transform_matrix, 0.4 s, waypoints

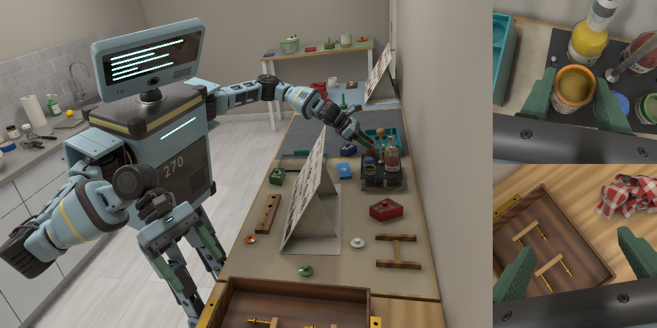R 518 -437 1198, 63 -13 -77, -19 -98 1, 90. L 558 568 987, 71 17 -68, 22 -97 0, 41. Base. Camera 960 -802 1682, -54 71 -45, 84 52 -17
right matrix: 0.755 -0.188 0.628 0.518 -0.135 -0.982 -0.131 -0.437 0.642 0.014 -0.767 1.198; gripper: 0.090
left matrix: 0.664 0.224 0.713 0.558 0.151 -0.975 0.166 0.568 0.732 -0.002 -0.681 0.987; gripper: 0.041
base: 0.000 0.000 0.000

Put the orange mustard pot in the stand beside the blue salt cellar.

right matrix: 0.755 -0.188 0.628 0.518 -0.135 -0.982 -0.131 -0.438 0.642 0.014 -0.767 1.198
left matrix: 0.664 0.225 0.713 0.557 0.151 -0.974 0.166 0.568 0.732 -0.003 -0.681 0.977; gripper: 0.035
